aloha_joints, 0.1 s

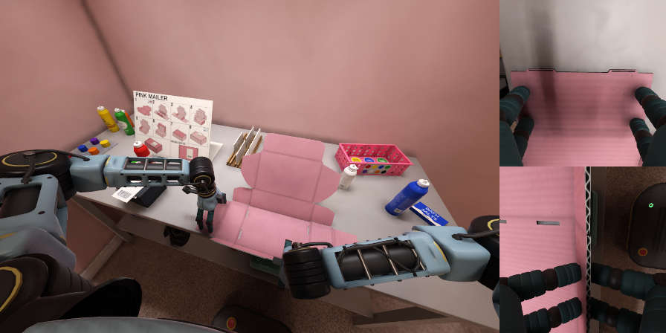R joints 79 25 -109 135 50 -88 -65, 297 -46 31, 31 0 -95, -95 0 -31, 0, tips 18 -7 108, 19 8 109, -19 8 108, -19 -7 108. L joints 82 64 -105 119 -104 73 57, 391 245 15, 0 0 -100, 100 0 0, 105, tips 19 60 131, 19 -61 131, -19 -61 131, -19 60 131. Torso joints 669. Base. Head 17 45. Camera 127 24 572, 68 21 -70, 29 -96 0
[1.437, 1.124, -1.827, 2.075, -1.815, 1.275, 1.000, 0.94, 0.019, 0.060, 0.131, 0.019, -0.061, 0.131, -0.019, -0.061, 0.131, -0.019, 0.060, 0.131, 1.387, 0.443, -1.900, 2.356, 0.874, -1.542, -1.139, 0.00, 0.018, -0.007, 0.108, 0.019, 0.008, 0.109, -0.019, 0.008, 0.108, -0.019, -0.007, 0.108, 0.669, 0.000, 0.000, 0.000, 0.298, 0.782]

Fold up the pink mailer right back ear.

[1.419, 1.118, -1.838, 2.062, -1.830, 1.250, 1.000, 0.93, 0.018, 0.061, 0.131, 0.019, -0.061, 0.132, -0.019, -0.059, 0.131, -0.019, 0.060, 0.131, 1.389, 0.444, -1.896, 2.355, 0.881, -1.541, -1.143, 0.05, 0.018, -0.011, 0.108, 0.019, 0.012, 0.109, -0.019, 0.012, 0.108, -0.019, -0.011, 0.108, 0.668, 0.000, 0.000, 0.000, 0.296, 0.782]
